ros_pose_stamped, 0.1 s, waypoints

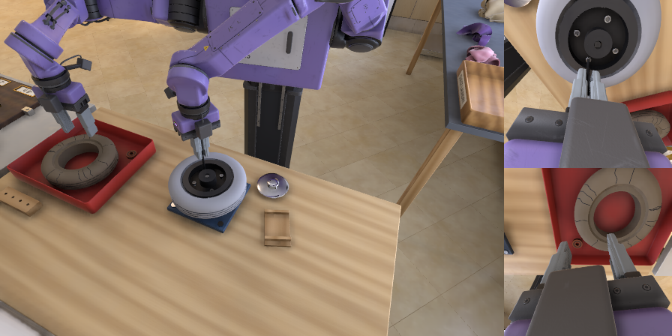R 430 -420 171, 0 0 -100, 0 -100 0, 56. L 413 -105 143, 0 0 -100, 72 -69 0, 8. Base. Camera 888 120 637, -67 -13 -73, -21 98 2
right_pose: {position: {x: 0.4302, y: -0.4201, z: 0.1712}, orientation: {x: -1.000, y: -0.001, z: -0.002, w: 0.000}}
right_gripper: {position: 0.0565}
left_pose: {position: {x: 0.4134, y: -0.1052, z: 0.1434}, orientation: {x: 0.919, y: 0.393, z: 0.001, w: 0.002}}
left_gripper: {position: 0.0081}
base: {forward: 0.0000, left: 0.0000, turn_left: 0.000}

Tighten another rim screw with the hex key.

right_pose: {position: {x: 0.4302, y: -0.4199, z: 0.1713}, orientation: {x: -1.000, y: -0.008, z: -0.001, w: 0.000}}
left_pose: {position: {x: 0.4125, y: -0.1033, z: 0.1432}, orientation: {x: 0.989, y: 0.146, z: 0.001, w: 0.002}}
left_gripper: {position: 0.0000}
